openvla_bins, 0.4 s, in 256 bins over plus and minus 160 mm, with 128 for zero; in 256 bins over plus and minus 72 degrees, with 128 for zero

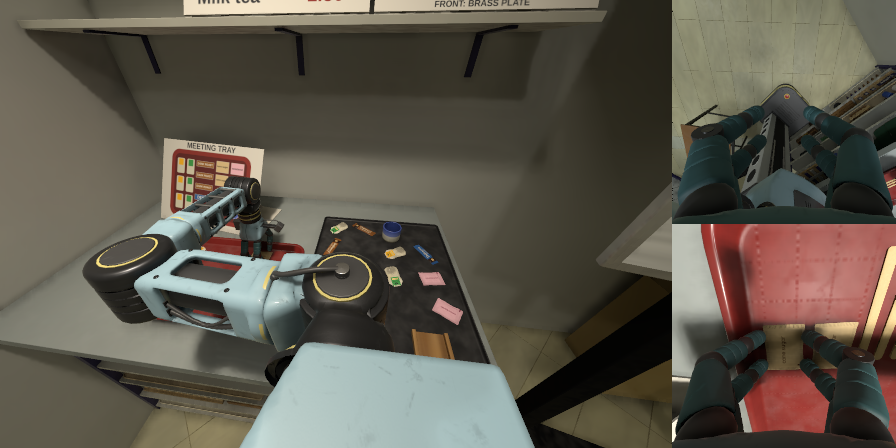R -235 91 700, 0 80 60, -14 60 -79, 36, tips 19 -26 131, 19 26 131, -19 26 131, -19 -26 131. L -246 403 -133, 0 80 60, -63 -47 62, 40, tips 19 28 131, 19 -28 131, -19 -28 131, -19 28 131. Base. Head -83 37. Camera 1313, 0 -80 -60

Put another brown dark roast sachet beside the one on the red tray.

140 109 117 128 135 133 61 128 132 128 128 124 128 128 125 128 128 132 128 128 128 128 128 128 128 91 128 128 128 128 128 128 128 128 128 128 128 128 128 128 128 128 128
